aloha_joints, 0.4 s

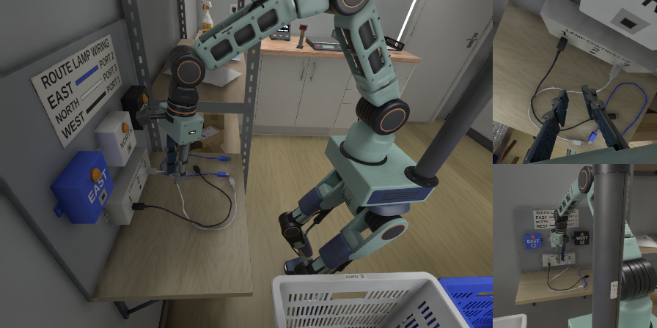R joints -2 34 7 86 -7 50 -24, 625 62 990, 18 0 -98, 56 -82 11, 30. Torso joints 355. Base. Camera 548 580 1426, -17 -76 -62, -98 16 7
[-0.033, 0.588, 0.117, 1.509, -0.114, 0.868, -0.421, 0.22, 0.355, 0.000, 0.000, 0.000]

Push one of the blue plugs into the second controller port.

[0.058, 0.637, 0.156, 1.466, -0.114, 0.997, -0.955, 0.22, 0.356, 0.000, 0.000, 0.000]
